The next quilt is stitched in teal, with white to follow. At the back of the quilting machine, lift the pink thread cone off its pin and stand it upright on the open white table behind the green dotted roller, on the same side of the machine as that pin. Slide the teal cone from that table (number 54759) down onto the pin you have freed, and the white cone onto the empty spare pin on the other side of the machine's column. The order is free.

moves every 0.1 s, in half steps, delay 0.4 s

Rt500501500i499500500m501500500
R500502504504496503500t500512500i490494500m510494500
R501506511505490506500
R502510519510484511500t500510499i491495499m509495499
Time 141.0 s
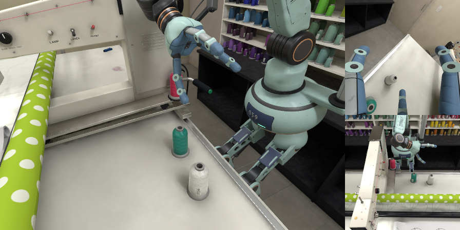C536 R523542342550548428422490438142t500418647i571541647m429541647e566477412

R504514527515478513500t500507499i491495499m509495499
R504516531518472516500t500506500i490495500m510495500
R504518531519470517500t500506500i490494500m510494500
R504518531518472516500t500506500i489494500m511494500
R504518531518472516500t500507500i496497500m504497500
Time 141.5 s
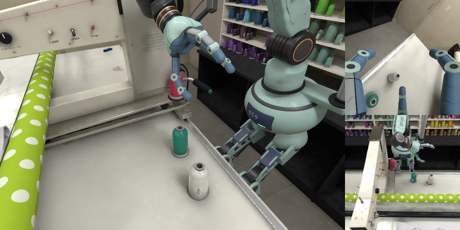C536 R523544346553555436428489431122t500431647i560534647m440534647e566477412

R502518532519472517500t500508500i496497500m504497500
R501516530518472518500t500508500i497498500m503498500
R501516530517472516500t500500501i494497500m506497500
R501516530518472516500t500512500i479488497m521488497
R500514529519472517500t500502500i499500500m501500500
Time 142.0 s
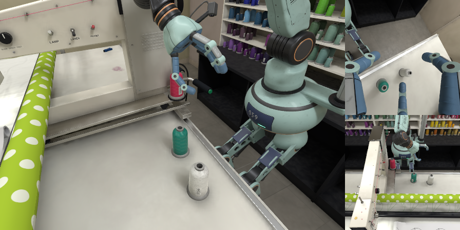C536 R524549355557572461450493414095t500441646i547527647m453527647e565478410

R500512529519472517500t500503499i504503500m496503500
R500512529517472516500i510506501m490506501
R497512530517472516500
R496512529519472517500
R496512529519472517500
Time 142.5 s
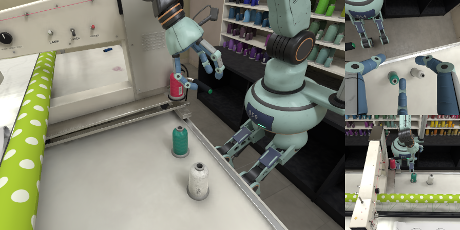C536 R524554365550586491477503403077t500450647i539523646m461523646e567477408

R498510528517472516500
R496508529517470516500
R496508529517470516500
R496510529517470516500
R494508529516472519500
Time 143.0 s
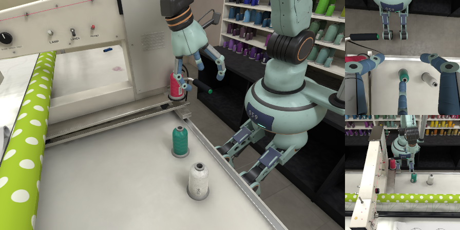C536 R522557374534592517502517401084t500450646i543525647m457525647e572475407

R496508529516472519500
R496508529515472517500
R495510527515470517500
R493508528515470517500
R494508529515470517500
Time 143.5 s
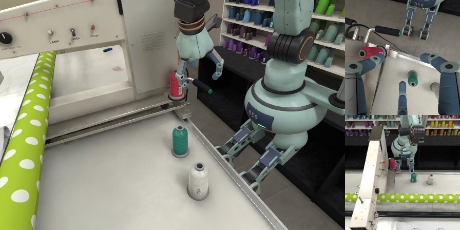C536 R520560383511592537524534409084t500450646i543525647m457525647e578472409

R494508529513472518500
R492508530513470518500
R491506528512470516500
R491506528510470517500
R491506528510470517500
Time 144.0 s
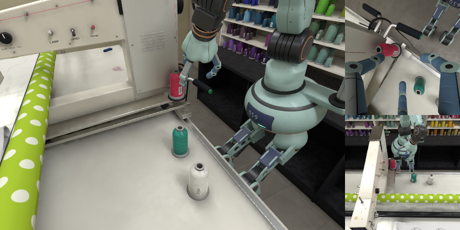C536 R518562390487587548540549422084t500450646i543525647m457525647e583470411

R490506529512468516500
R489506528512468516500
R491504527510468515500
R493502528510468515500
R493502528510468515500
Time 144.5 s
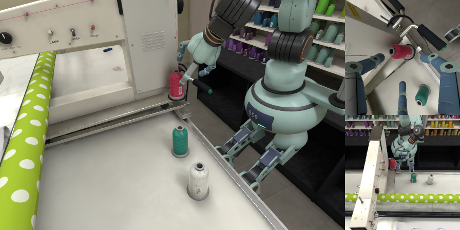C536 R514564399457576548551565443084t500450646i543525647m457525647e591466418

R492502526511470515500
R494500525510470513500
R495500522508474512500
R499500516506480508500
R499500507504488505500
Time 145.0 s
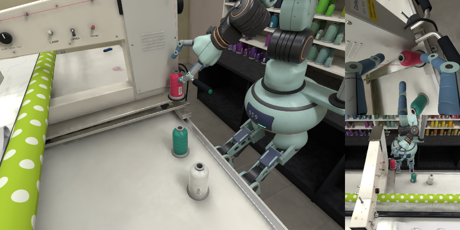C536 R511564405436565540554576464084t500450646i543525647m457525647e597465423

R499500503
hold
hold
R492516502500502500500t500505500i496497500m504497500
R484532503
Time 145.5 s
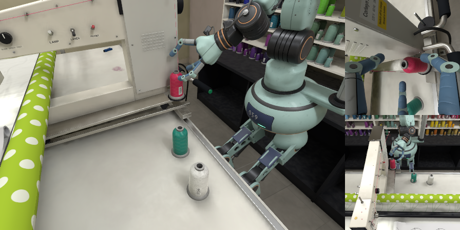C536 R509564409424558530554582479084t500450646i543525647m457525647e602464427

R478536504500502500500t500505500i496497500m504497500
R477532507i497498500m503498500
R479526508500502500500t500508499i490494498m510495498
R486518507t500503500i496498499m504498499
Rt500499500i501501500m499501500
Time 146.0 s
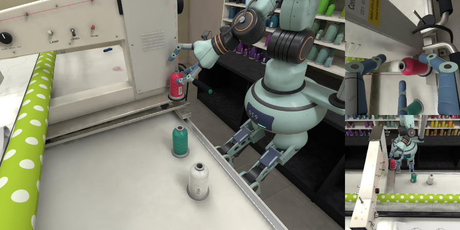C536 R506569409425558531553582478076t500454646i540523647m460523647e596465422

hold
hold
Rt500511500i490494500m510494500
Ri490494500m510494500
Rt500511500i490494500m510494500
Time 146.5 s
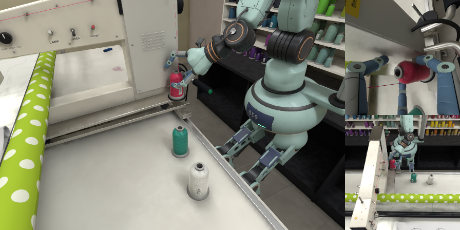C536 R503573411425558532553582478069t500457646i537521646m463521646e591466419

Rt500499500i499500500m501500500
Rt500502499i494497498m506497498
Rt500507497i487493495m513493495
Rt500513496i482490493m519490493
hold
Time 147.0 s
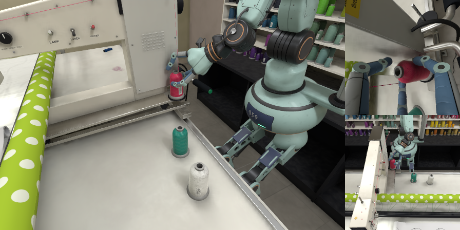C536 R503573411425558532553582478054t500466646i530517647m469517647e591466419

R500500500t500505499
Rt500502499
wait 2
R500474500499500498500
R499448498t500503499
R502434499499500498500i482495494
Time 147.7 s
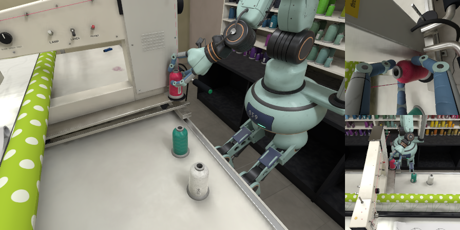C536 R503573411425558532553582478043t500475643i529512645m471513646e591466419

R501426497498500496500
R499420494
R495424485499498498500
R483454455500494500500i482496494
R472486422500488500500
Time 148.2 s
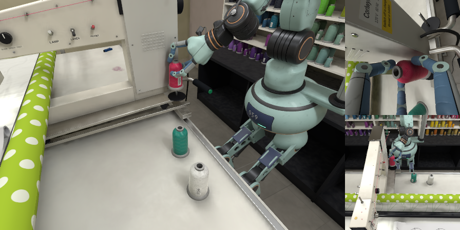C536 R503560410426560532555580477043t500475643i529512645m471513646e602464426

R465516408500486500500
R462532410500484500500
R458544411500482500500
R455548415500482500500m518495494
R455550419498482501500
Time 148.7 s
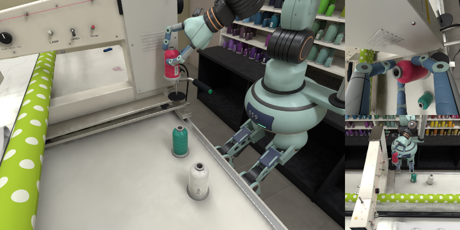C536 R499551398425561527557579480043t500475643i529513645m471513646e603464428

R457552419498482501500
R458554420498482501500
R459556422500482500500
R461560423500482500500
R461562423498482501500
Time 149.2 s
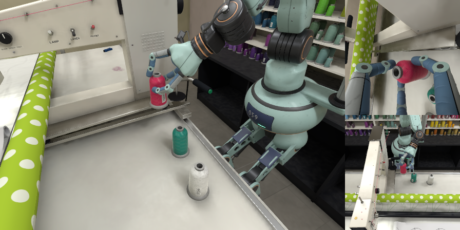C536 R487564372422561514560579490043t500475643i529513645m471513646e583470410

R464566429498484501500m518496494
R470566441498486501500
R479562461498490501500
R491552480500494500500
R497530493500496500500
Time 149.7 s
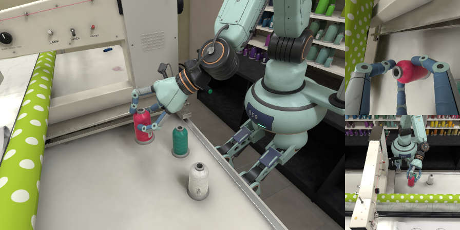C536 R477578353421561503561579498043t500475643i529513645m471513646e571479398

R499508498
hold
R501500502
R501502502m519496494
R501514502499500498500
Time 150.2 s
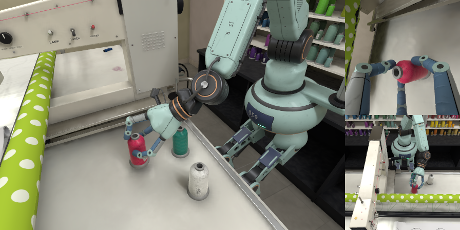C536 R473591345420561498561580502043t500476643i529513645m471513646e562489389

R500528500501500497500
R500528500501500497500
R500520500t500501500i487496496m514496496
R501510502i495499499m505499499
Rt500499500i501501500m499501500
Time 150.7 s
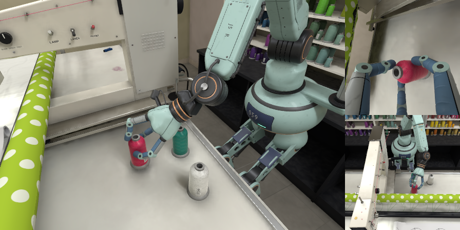C536 R473593345421561498561579502043t500476643i529513645m471514646e562489388

Rt500497500i502502500m497502500
Rt500495500i504503500m496503500
Rt500486502i508508500m492507500
Rt500487503i507508501m494506501
Rt500489503i504505501
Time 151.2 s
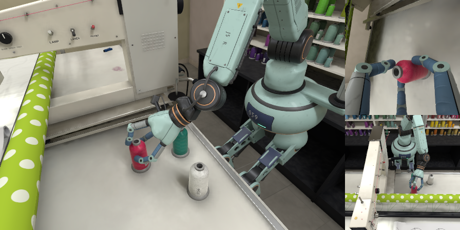C536 R473597345421562498562579502046t500474643i531513646m469514646e560491387

Rt500495501
Rt500497500m500501500
Ri499501500
Rm500501500
hold
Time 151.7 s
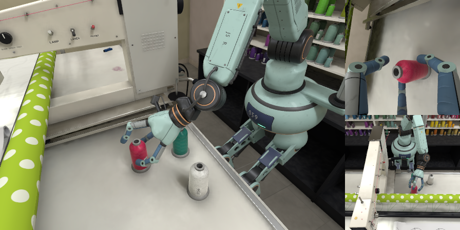C536 R473597345422562498562579502069t500459647i538521647m462520647e560491387

hold
R515482499t500493500i506503500m494504500
R532460502
R541436516501502502500
R543424530503506505500
R555430536503510505500
R571446537501512506500
R585474530501514506500
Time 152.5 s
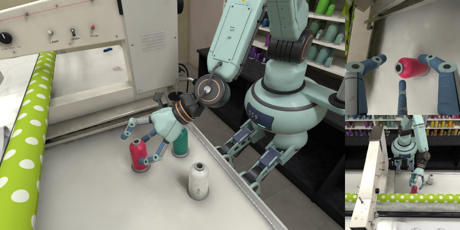C536 R478591346421562498562579502081t500451646i542524647m458524647e566485391

R594500522501518506500
R596518512500518504500
R591526505500516504500
R574528502500514504500
R553526499501510502500
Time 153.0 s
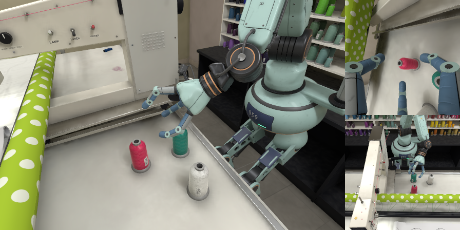C536 R494577355418557505557582498083t500450646i543525647m457525647e577476398

R528516498500506500500
hold
R500502500
hold
hold
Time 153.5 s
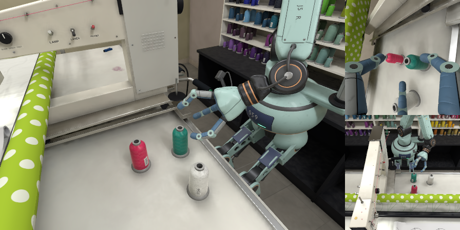C536 R515583357417554515553584490083t500450646i543525647m457525647e581477392

hold
R487514502t500502500i497498500m503498500
R475526503t500508500i490495499m510494499
R465534506t500503500i496498500m504498500
R463538506t500510499i489494498m511494498
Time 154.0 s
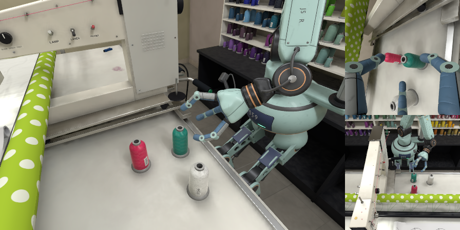C536 R516584357418554516553584489083t500450646i543525647m457525647e581477392

R466536507t500498500i503502500m497502500
R471530505
R478524506i506503501
R486516504
R492508502
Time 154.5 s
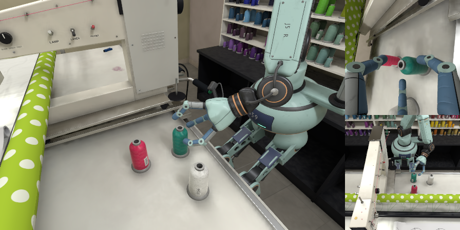C536 R508592358418554516553584489065t500458646i534520646m466520646e576481387

hold
hold
Rt500506500i495497500m505497500
Rt500512500i490494500m510494500
Rt500512500i490494500m510494500
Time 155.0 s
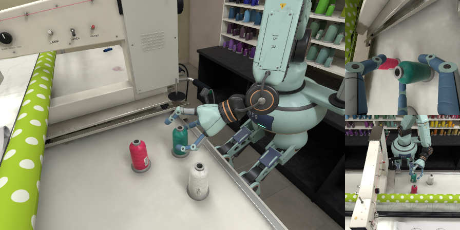C536 R504596359417554516553584489076t500454646i540523647m460523646e571485385

Rt500512500i489494500m510494500
Rt500502500i498499500m501499500
Rt500502499i494497498m505497499
Rt500506497i488493495m512494496
Rt500513495i481489492m519490492
hold
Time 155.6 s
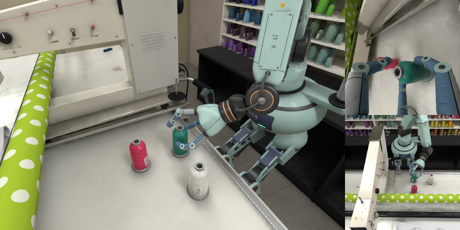C536 R504596359417554516553584489054t500466646i531518647m469517646e571485385

Rt500506498
Rt500503499m517494494
hold
hold
R500472504i481495493
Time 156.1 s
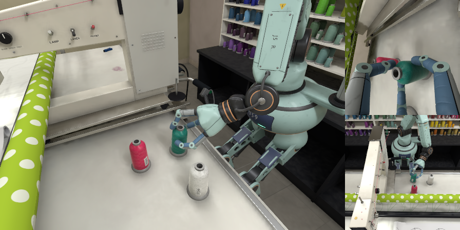C536 R504596359417554516553584489042t500476643i529512645m471513645e571485385

R500444513500502500500
R503422534499504498500
R503416554498508496500i482495494m518495494
R503416567497510495500
R504422573497510495500
R504426578498510496500
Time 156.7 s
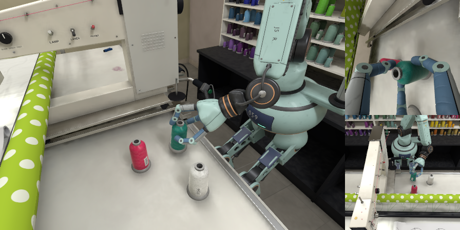C536 R504589361418554517553584489042t500476643i529512645m471513645e576479393

R505432575499510498500i481495494
R504442564499508498500
R503456549501506497500
R503476530
R500494509500502500500
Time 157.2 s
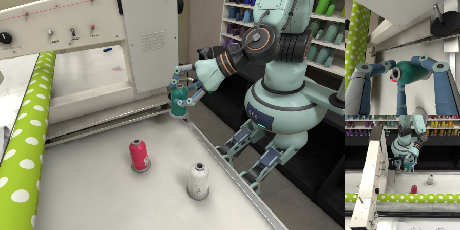C536 R505567380422558522555581482042t500476643i529512645m471513645e590467416

hold
R499500498i481496493m518496494
R501496502
R501488515500502500500
R502478532499504498500
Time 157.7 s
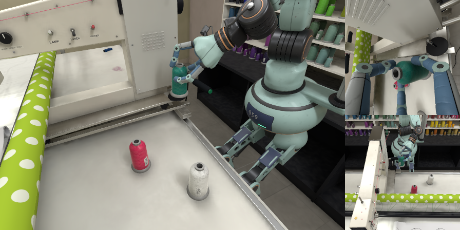C536 R505560390423559525556580480042t500476643i529512645m471513645e596465422

R501468553499506498500
R499464567499508498500
R495470569499508498500
R492482562501506497500m519496494
R490500545501504497500
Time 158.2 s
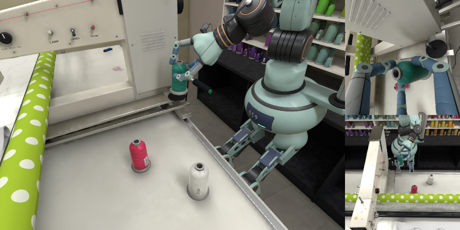C536 R505557394424560526556580478042t500476643i529513645m471513645e601464427

R492512526499504498500
R496510511
hold
hold
R500500500
